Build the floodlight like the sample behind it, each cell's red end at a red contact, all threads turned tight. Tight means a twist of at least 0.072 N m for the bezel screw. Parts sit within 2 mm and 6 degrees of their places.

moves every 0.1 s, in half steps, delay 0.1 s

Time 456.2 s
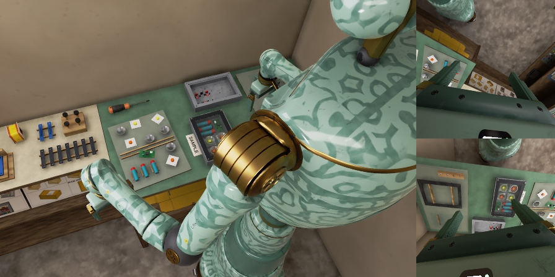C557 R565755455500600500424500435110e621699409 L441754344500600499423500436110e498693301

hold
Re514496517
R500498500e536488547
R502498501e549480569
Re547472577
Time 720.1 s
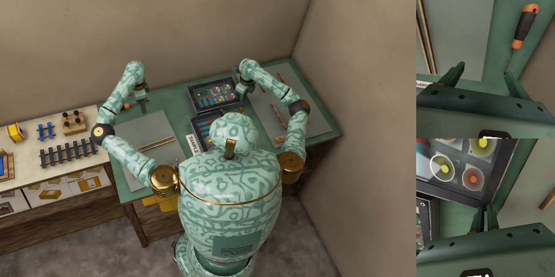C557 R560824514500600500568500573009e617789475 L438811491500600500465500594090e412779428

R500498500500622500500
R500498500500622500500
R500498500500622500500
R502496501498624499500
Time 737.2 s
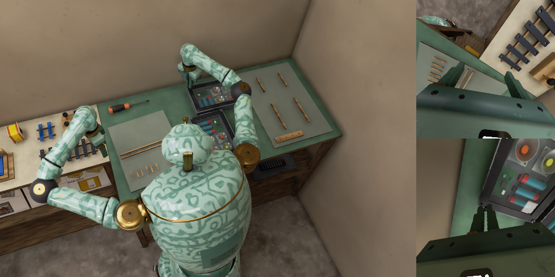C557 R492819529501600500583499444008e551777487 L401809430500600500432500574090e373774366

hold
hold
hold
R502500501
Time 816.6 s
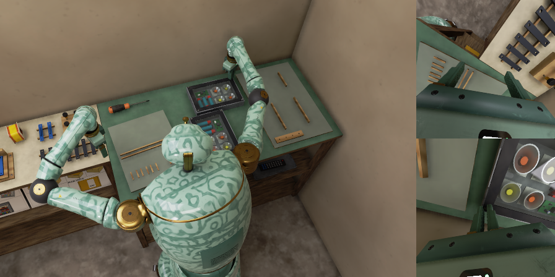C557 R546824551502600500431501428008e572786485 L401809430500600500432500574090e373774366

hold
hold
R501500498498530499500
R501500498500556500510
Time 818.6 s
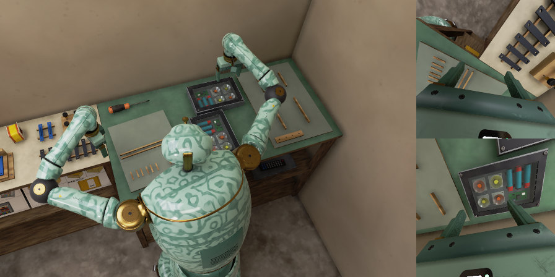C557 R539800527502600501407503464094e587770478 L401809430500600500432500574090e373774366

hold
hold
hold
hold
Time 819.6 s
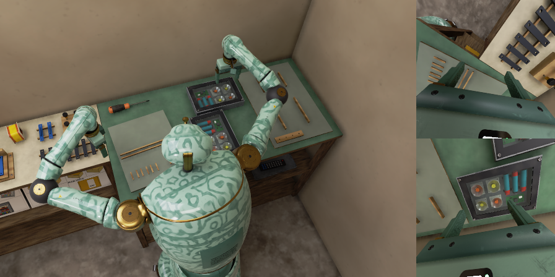C557 R538800525501600500406501465094e588770477 L401809430500600500432500574090e373774366

done
